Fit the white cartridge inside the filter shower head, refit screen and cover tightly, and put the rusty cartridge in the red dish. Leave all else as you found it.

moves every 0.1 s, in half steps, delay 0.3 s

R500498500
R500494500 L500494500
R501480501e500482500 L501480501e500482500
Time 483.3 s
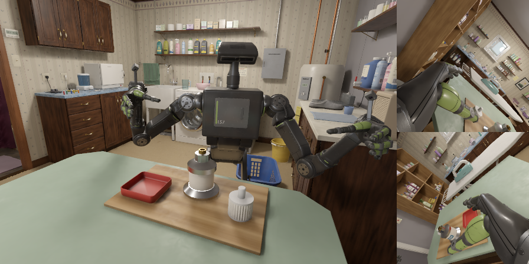C517 R450532440577517438436512424096t515488623i521606624m504606625r487607622l472604602e423591521 L600541382404508474475510596096t515512623i521394624m504394625r487393622l472396602e623601461

R501464501e500466500 L501464501e500464500
R501452501e497454500 L501452501e501456499
R501450499e494452497 L500450500e503454497
R501452499e496454499 L500452500e503456497
R501460501e500460500 L501460499e500460500
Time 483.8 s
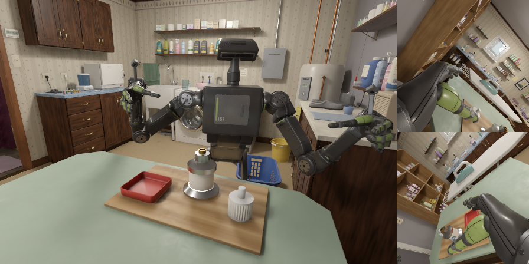C517 R450525440577517438436512424096t515488623i521606624m504606625r487607622l472604602e422584521 L600534382404508474475510596096t515512623i521394624m504394625r487393622l472396602e623595460

R501464501e504466501 L501464501e497464503
R501474501e510476504 L501474501e496470507
R501488501
hold
hold
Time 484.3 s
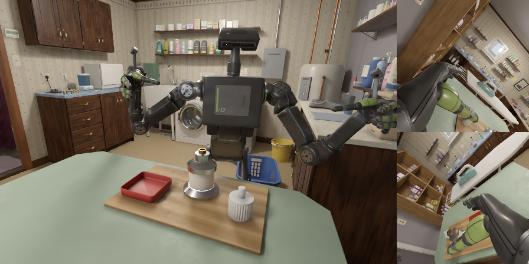C517 R450515440577517438436512424096t515488623i521606624m504606625r487607622l472604602e422575521 L600523382404508474475510596096t515512623i521394624m504394625r487393622l472396602e624585460

hold
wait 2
Lr500504501
Li501500500m501500500r500524499l501512505
Li502500500m502500500r501557481l504543504
Li502500500r502559455l507562480
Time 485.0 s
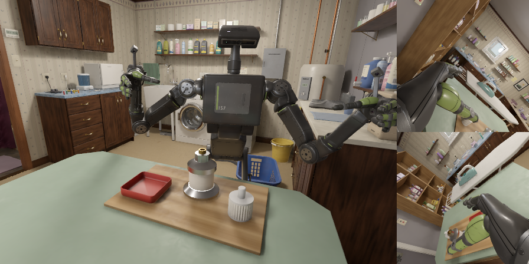C517 R450515440577517438436512424096t515488623i521606624m504606625r487607622l472604602e422573521 L600523382404508474475510596096t515512623i521394624m504394625r487394622l472396602e623584460

Lr503536450l505548456
Lr501510468l502520458
Lr501501489l500501477
Ll501500495
Lr500499496l501500497
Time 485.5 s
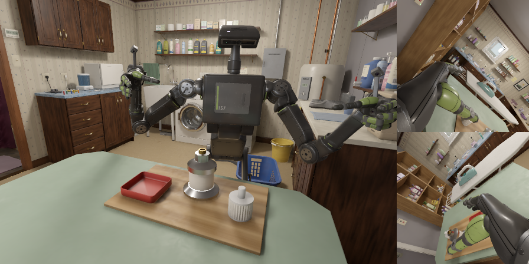C517 R450515440577517438436512424096t515488623i521606624m504606625r487607622l472604602e422573521 L600523382404508474475510596096t515512623i523394624m506394625r490460574l478462574e623584460

Rr500497501
Ri501500500m501500500r500476499l501488505 Lr500500498
Ri502500500m502500500r501442481l505457504
Ri502500500r502441455l507438480
Rr503464451l505452456
